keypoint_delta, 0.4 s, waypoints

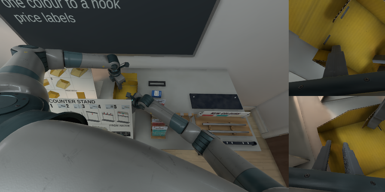R -150 763 381, -62 71 34, 48 0 88, 30. L -179 755 507, 0 100 1, 66 1 -75, 0. Base. Head 23 60. Camera 783, 0 87 50, 100 0 0

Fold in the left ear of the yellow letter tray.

R503513502504505494510505502 L515503537497500496504500501 B500500500 E499500
